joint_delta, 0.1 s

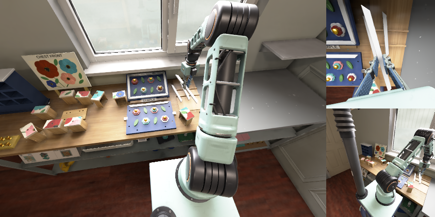R joints 16 44 6 84 -6 51 -23, 590 -123 151, 1 -1 -100, 27 -96 1, 17. Torso joints 374. Base. Head -8 54. Camera -8 125 740, 58 -8 -81, -14 -99 0

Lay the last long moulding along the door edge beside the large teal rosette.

R490454524582482472451492 B500500500
